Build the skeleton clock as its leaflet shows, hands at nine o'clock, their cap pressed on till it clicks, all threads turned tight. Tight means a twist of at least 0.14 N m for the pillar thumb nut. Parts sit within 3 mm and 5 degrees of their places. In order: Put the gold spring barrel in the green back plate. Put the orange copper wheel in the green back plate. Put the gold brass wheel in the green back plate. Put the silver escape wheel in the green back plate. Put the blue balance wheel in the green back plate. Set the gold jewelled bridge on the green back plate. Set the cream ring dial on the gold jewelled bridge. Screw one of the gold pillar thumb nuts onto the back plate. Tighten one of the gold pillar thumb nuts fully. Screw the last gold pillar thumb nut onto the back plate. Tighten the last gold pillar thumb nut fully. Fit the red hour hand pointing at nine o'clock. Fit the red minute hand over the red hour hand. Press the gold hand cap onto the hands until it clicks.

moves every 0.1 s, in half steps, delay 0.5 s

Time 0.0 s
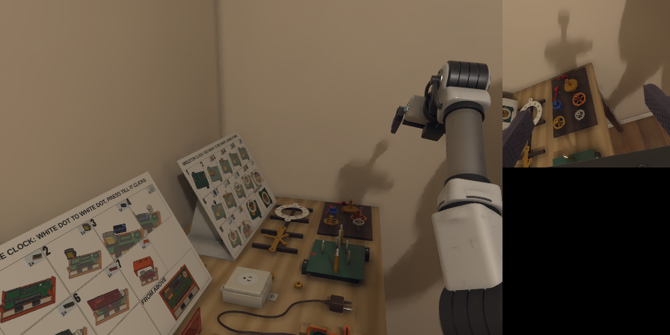C517 R598545444518555582592519467110e569573331

hold
R500496500
R500484500e500484500
R500466500e500466500
R500452500e500452500
R500444500e499446501
R500448500e499448501
R500456500e500456500
R500456500e500456500
R500454500e500456500
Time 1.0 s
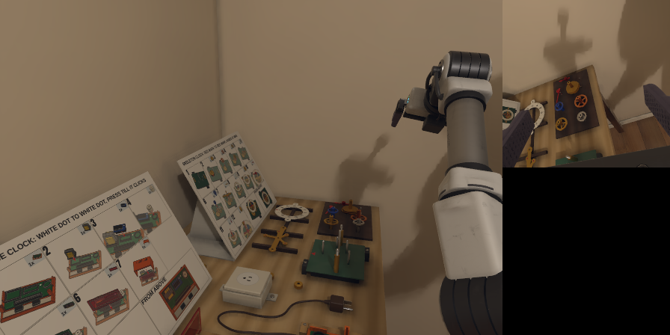C517 R598540444518555582592519467110e568569331

R500454500e500456500
R500462500e501462499
R500476500e503474497
hold
hold
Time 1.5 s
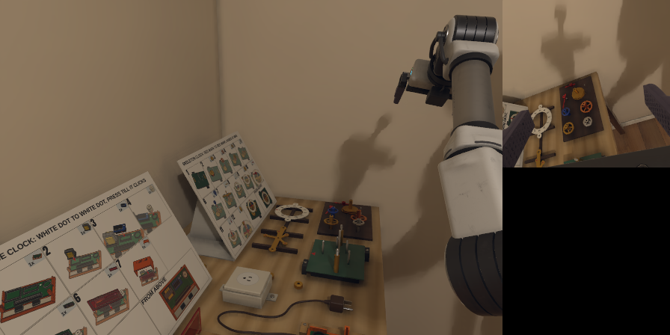C517 R598527444518555582592519467110e568556331

hold
hold
hold
B494497500
B481491500
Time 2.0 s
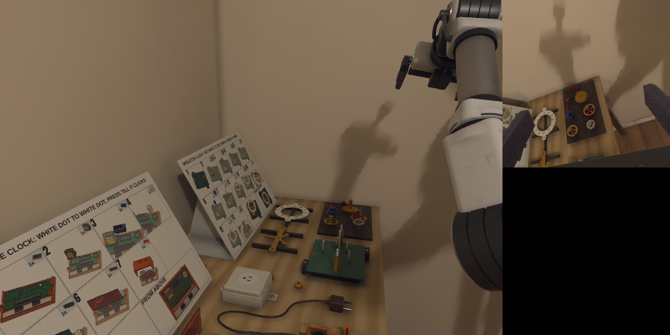C517 R598520444518555582592519467110e569548331

B466484500
B455479500
B452478500
B456480500
B466484500
B480491500
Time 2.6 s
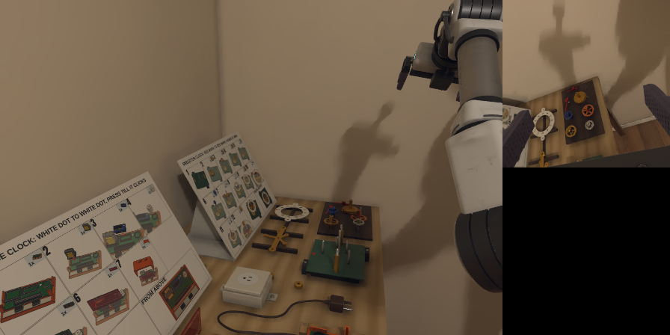C517 R600520443519555582593518467110e572548331

hold
hold
hold
hold
hold
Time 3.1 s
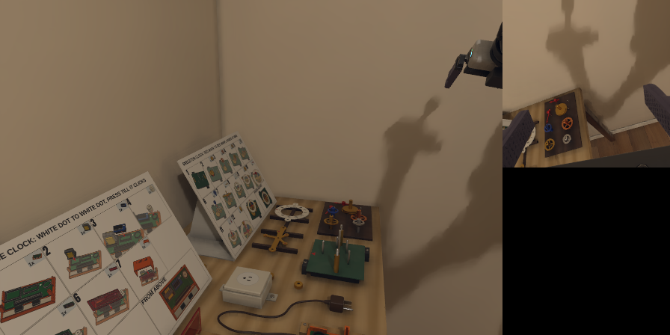C517 R626520442518555582592519467110e596548330

hold
hold
hold
R506498503501504499500e500500500
R513494507506508497500e503498497
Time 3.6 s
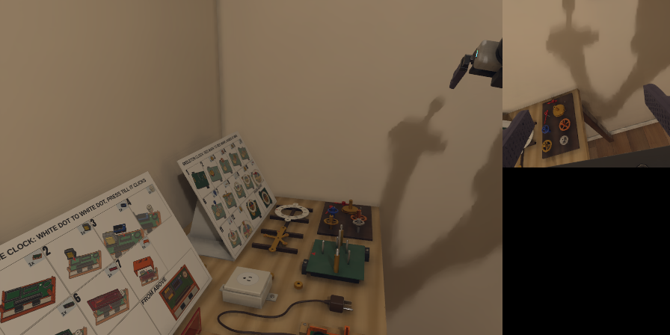C517 R627520442518555582592519467110e598548330

R523490511508514494500e504494496
R533486515511518491500e504490496
R539478520517522488500e504490496
R540472522522522485500e503490491
R537460525526522481500e508488489
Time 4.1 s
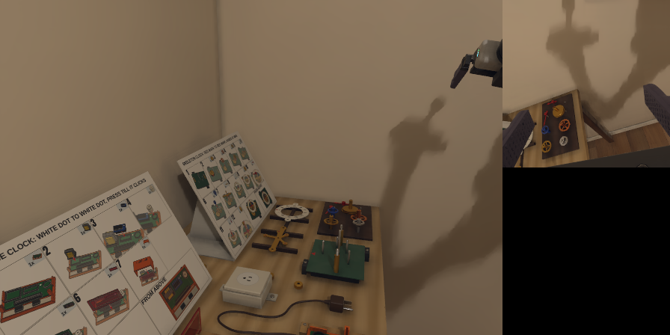C517 R628520442519554582592519466110e598548330

R530452526531518477500e508492489
R518442528535514472500e508490491
R501438531539506471500e511488488
R475436534539496468500e511486486
R447438538539482465500
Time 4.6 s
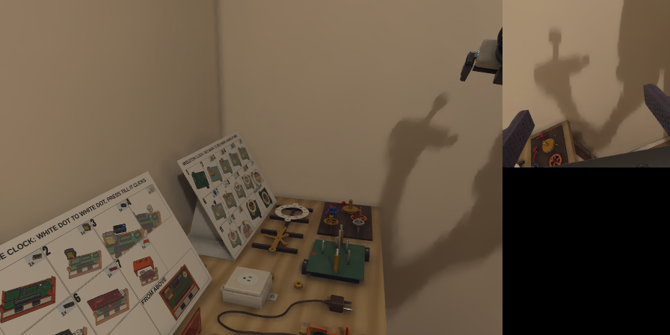C517 R636515446537542583587516453110e599546328

R417448540535470464500
R389466538530458465500
R362490534522448466500
R342520523509438467500e537438464
R331554512498432470500e533448468
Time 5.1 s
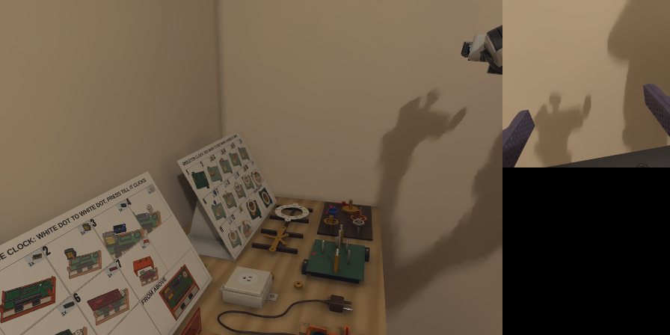C517 R639500454550504587586510450110e601542325

R325590498484428473500e522474480
R333618481471428475500e517484483
R348638459463432475500e520480485
R373650442454438475500e518478487
R397654429450444477500e515480490
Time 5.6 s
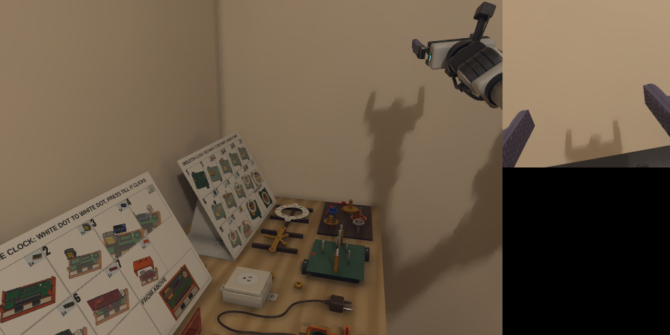C517 R608494464509473596599489487110e605539322

R422650420447454477500e515480490
R447640416447462477500e514480491
R466624417451468478500e510482496
R481604424457476481500e508486497
R492582437464482482500e506486497
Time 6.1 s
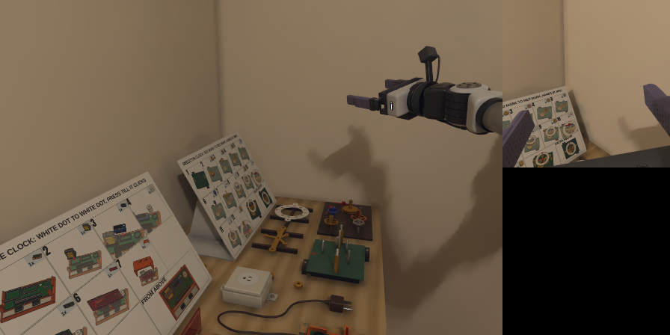C517 R568525457449502586583475550110e610534318

R498562451471488486500e503488500
R499540466481492490500e501492501
R501520482490496496500
hold
hold
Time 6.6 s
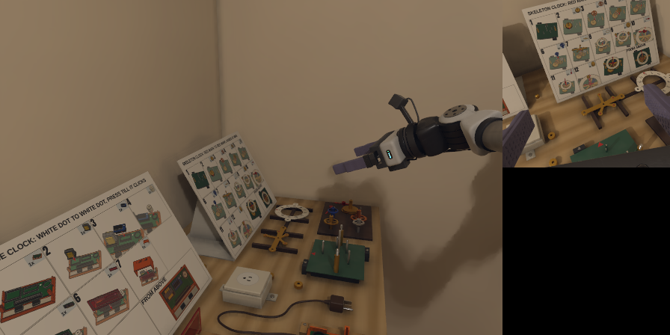C517 R554559436430545555558492581110e613531315

hold
hold
R503506520500502500460
R509516542500506500460
R514526566501510499460
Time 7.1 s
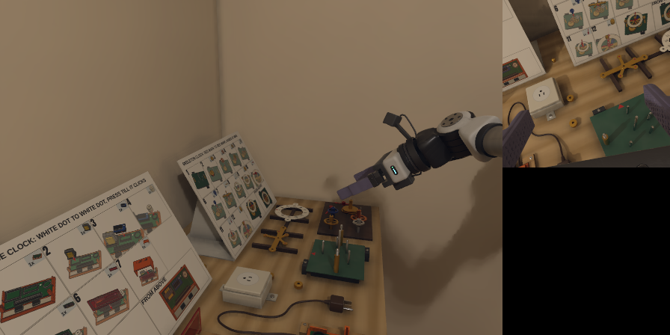C517 R554569428430557543552500585110e614530315

R517532583500512500500
R522538596500514500460
R528540601500514500460
R532542600500514500460
R535542600499516499470
R536542598499516499500
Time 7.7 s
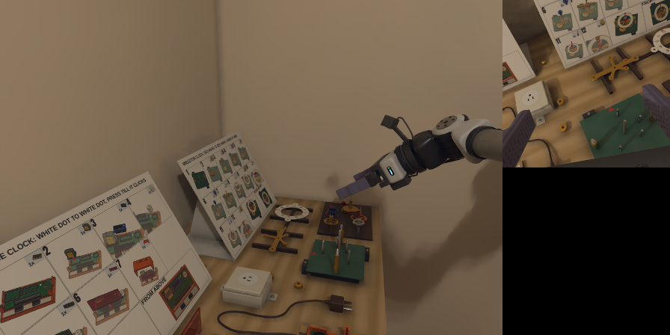C517 R556572436432557546556500583100e607532320

R540542597500516500500
R543542594500516500500
R547542592501516499500
R549544591501516499500
R553544589500516500500
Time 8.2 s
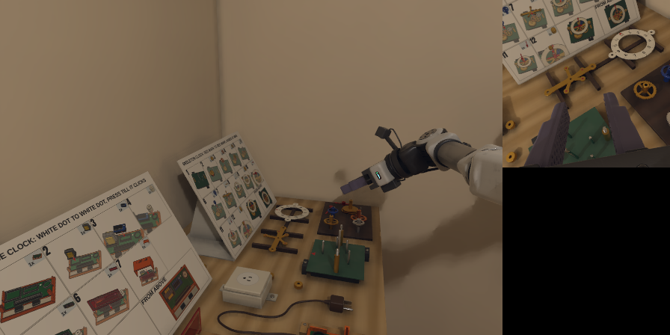C517 R563582462439558553566500575028e590540341

R554544588500516500500
R557544585499516499500
R555540578500514500500
R554536568500514500500
R542528551500512500500
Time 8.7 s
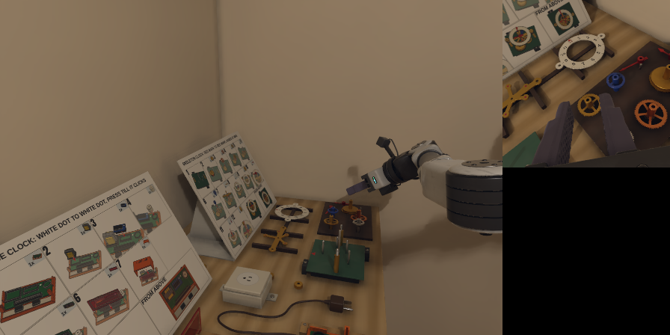C517 R574593486447558562576500565027e580549364

R528520535
R513510518500504500500
hold
hold
R501498499
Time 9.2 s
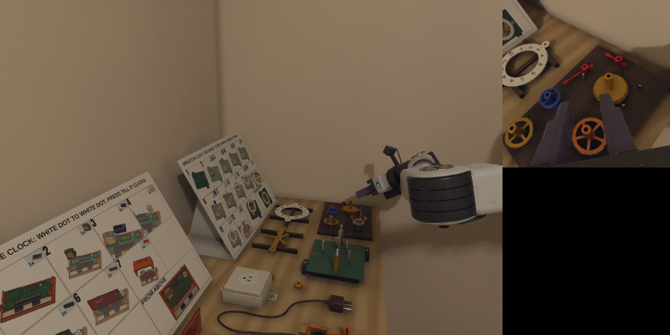C517 R589604507456559568584500555027e578557386

R500500503
R490508516
R479518530
R473526543500500497500
R470528549
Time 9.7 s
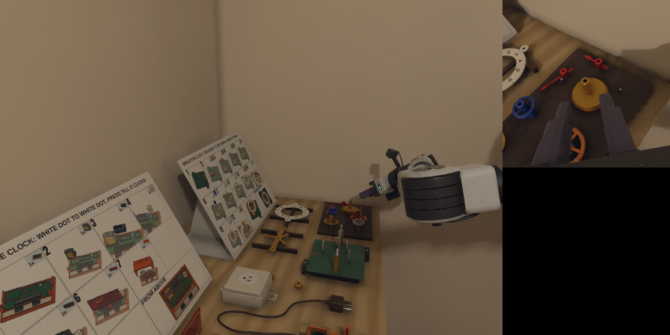C517 R592607512459559569586500551027e579558391

R474528542
R482526530
R488526519
R492524511
R494516506
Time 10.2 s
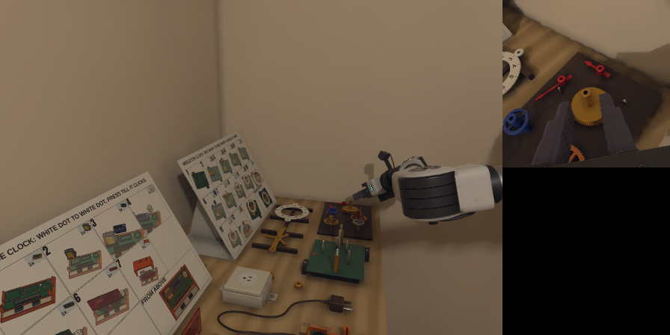C517 R588611519459560569586499551027e579560395

hold
hold
hold
R500500500500500500480
hold
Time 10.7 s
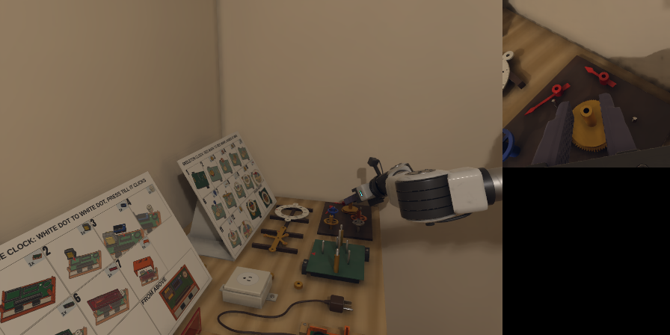C517 R584618526459560569586499551027e581563401

hold
hold
hold
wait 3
R500490500
R500470500
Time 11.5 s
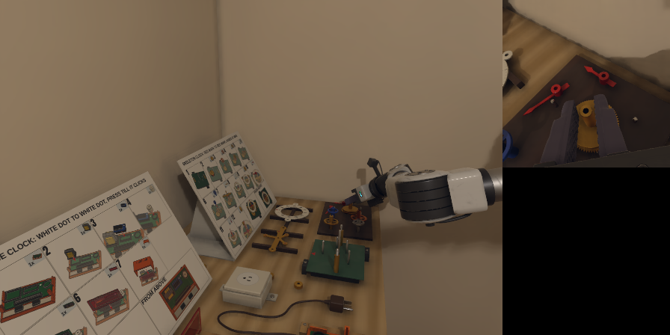C517 R584618526459559569586499551011e581563401

R497452492500498500500
R492442476500496500500
R482448449500492500500
R473458419500488500500
R467468399500486500500
R467470393500484500500e499486405
R467470393500484500500e505486402
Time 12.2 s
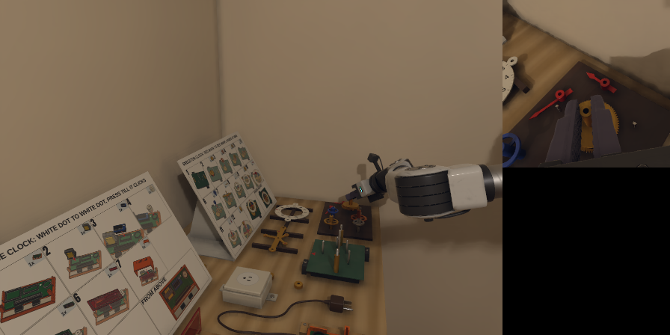C517 R584613525459560569586499552011e580560400

R468470392500484500500
R468472389500484500500
R471472389500484500500
R472472390499484501500
R475472390497484500500
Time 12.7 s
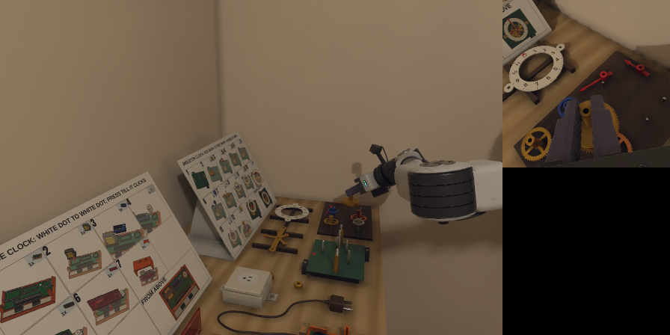C517 R577602504452560564580499560011e578554381

R477472389499484499500
R478472387500486500500
R476480386500486500500
R474496389500484500500
R474524411500486500500
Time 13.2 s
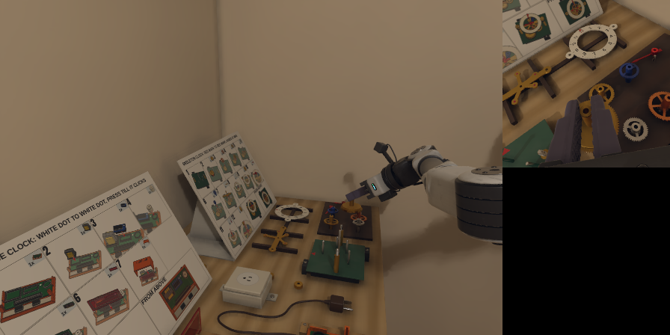C517 R570594476443559557571499571011e583548355

R476558447500490500500e536548460
R483572478e515560487
R490562499
R496538504
R499516504
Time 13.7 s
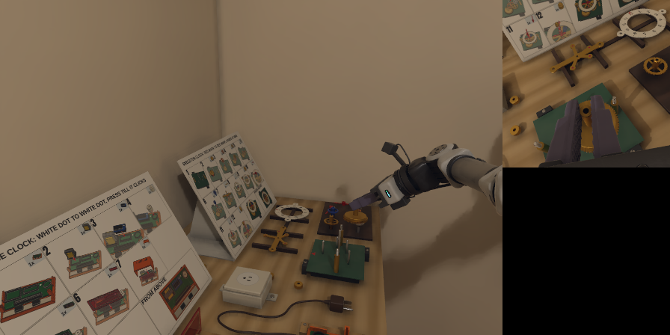C517 R564589447436560549560499580011e598541329

hold
hold
hold
R499500499
R497502497
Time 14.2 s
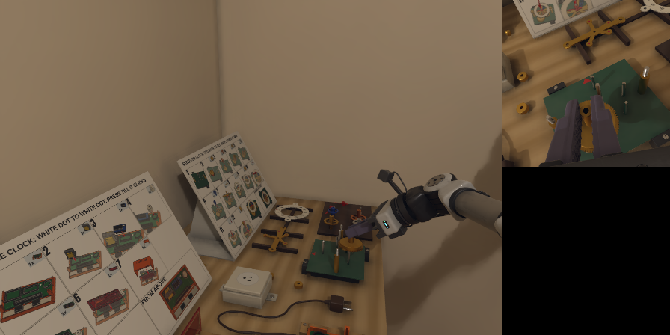C517 R560603440434560546557499582011e603552325

R497506497
R499510499
R500510500
R500510500
hold
R500504500
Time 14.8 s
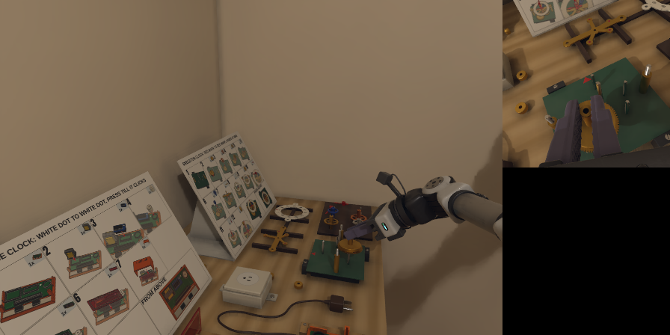C517 R559604440434560546557499582011e603552325

hold
R500500500
R500502500
R500514500
R500528500
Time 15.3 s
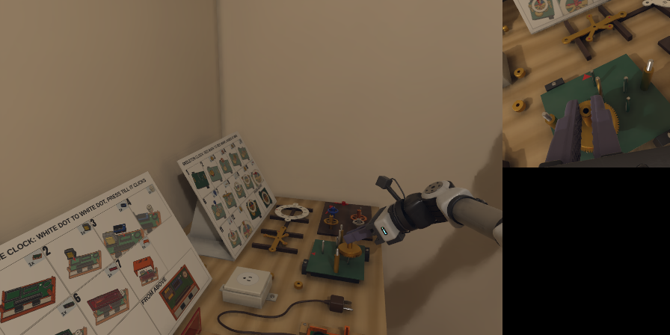C517 R559606440434560546557499582011e603554325

R500532500
R503530500
R503524500
R501516499
R501508499
hold
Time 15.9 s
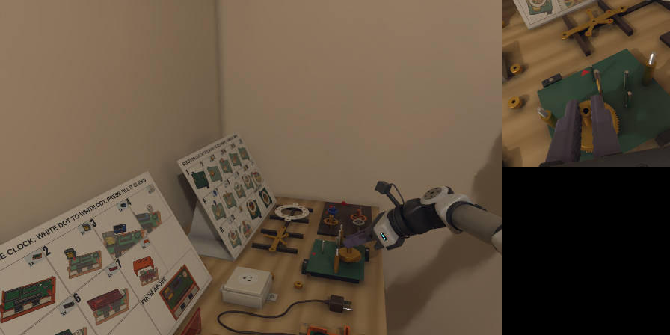C517 R559610440434560546557499582011e603556325

R500502500
hold
R500502500500500500514
hold
hold
R500500500
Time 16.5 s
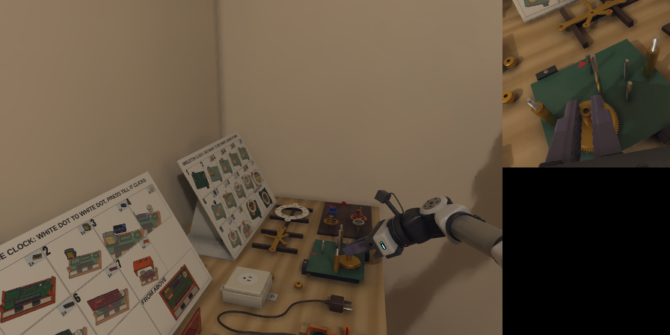C517 R559614440434560546557499582011e604560325

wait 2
R501498499
R507484496
R514464491
R525444499500502500500
R536436515500506500500e492462503
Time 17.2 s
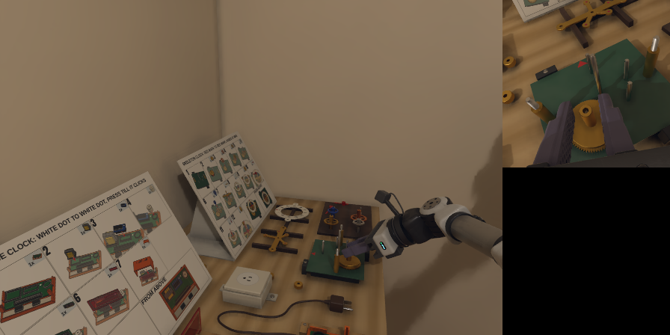C517 R559614440434560546557499582025e604560325

R541452550500510500500e467478532
R540478583500514500500e446502559
R542498601500518500500e438518585
R540508602500518500500e444528590
R544510601500518500500
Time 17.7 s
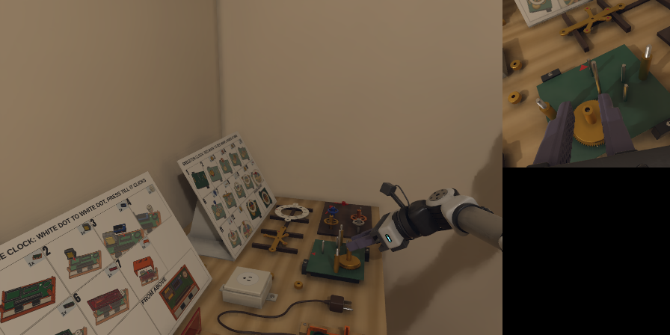C517 R562608439434559546557499582025e604555324

R549512597500518500500
R556512595500518500500
R560512591500518500500
R561512581500516500500
R555510570500514500500
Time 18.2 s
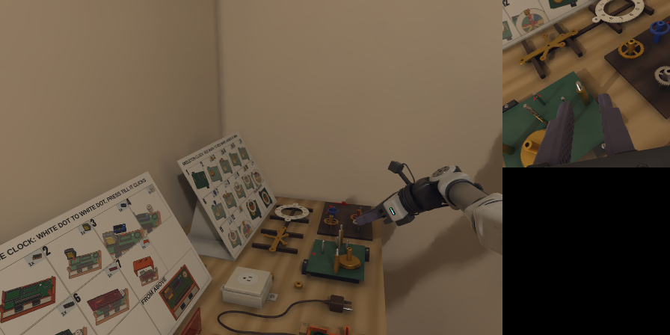C517 R573602459441560554567499574025e592555339

R542508554500512500500
R530504538500508500500
R516502518500504500500
hold
hold
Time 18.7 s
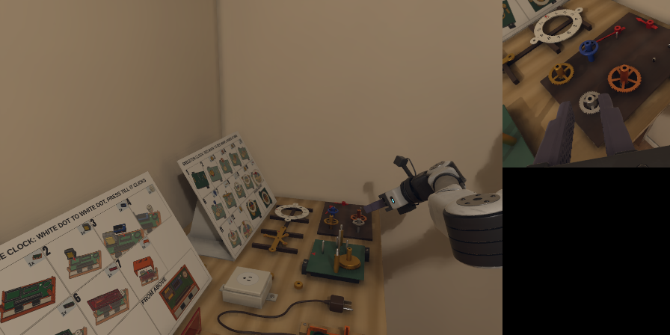C517 R587605483450560563578500563025e582561363

R500500500
hold
R495506509e501510504
R483514523
R472520537
R467526546
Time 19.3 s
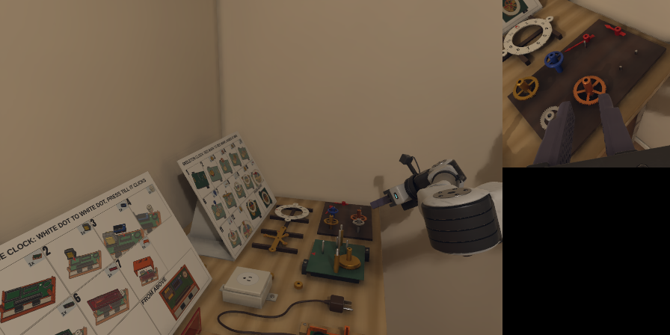C517 R594606491454560565582500558025e581562373

R470528543
R477528533
R483526523
R488526516
R493520510
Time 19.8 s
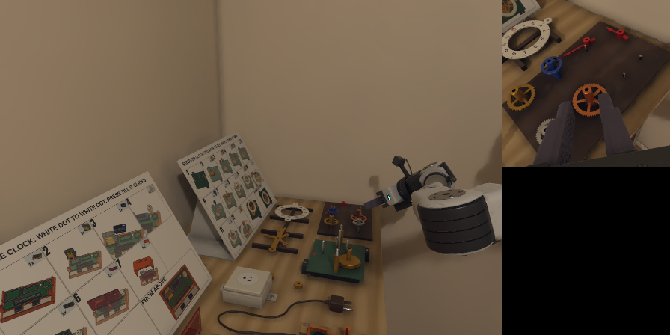C517 R590609497454560565582500558025e581564376

R499510504
hold
hold
hold
hold
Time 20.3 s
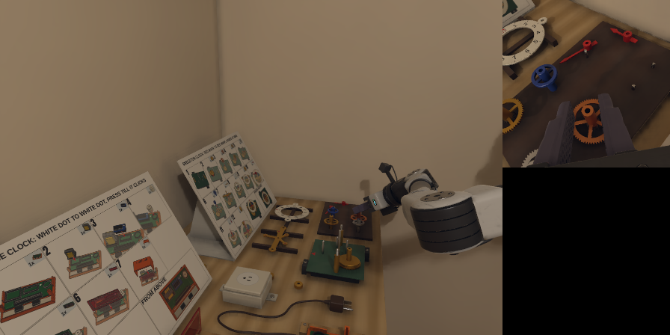C517 R585617505454560565582500558025e581568382

R497498500
hold
hold
hold
R500500500501500499482
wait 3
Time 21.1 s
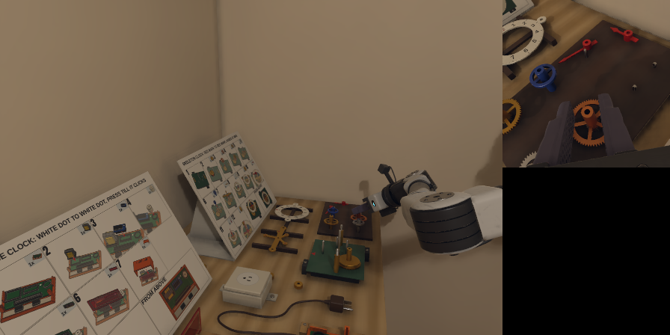C517 R584617505454560565582500558025e581568382

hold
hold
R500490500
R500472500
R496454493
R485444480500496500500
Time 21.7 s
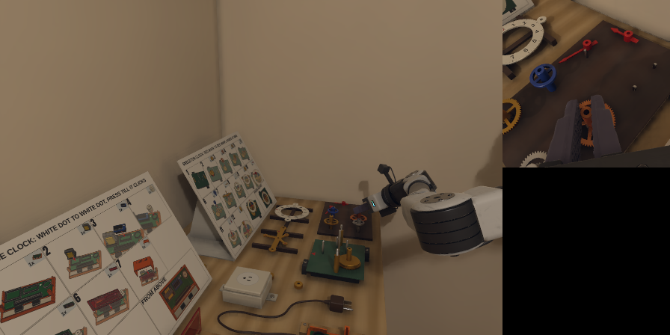C517 R584617505454560566582499558011e581568382

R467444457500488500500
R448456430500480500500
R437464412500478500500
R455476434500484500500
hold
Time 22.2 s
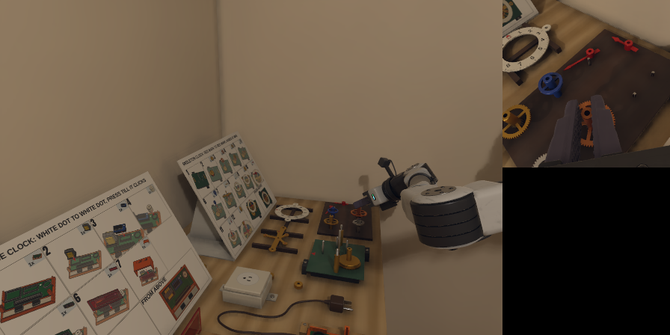C517 R584610504454560566582499558012e580565382

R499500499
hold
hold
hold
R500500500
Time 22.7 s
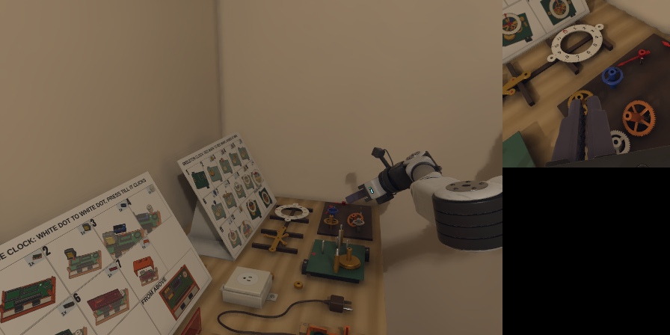C517 R572601488445560559572499569005e581557367

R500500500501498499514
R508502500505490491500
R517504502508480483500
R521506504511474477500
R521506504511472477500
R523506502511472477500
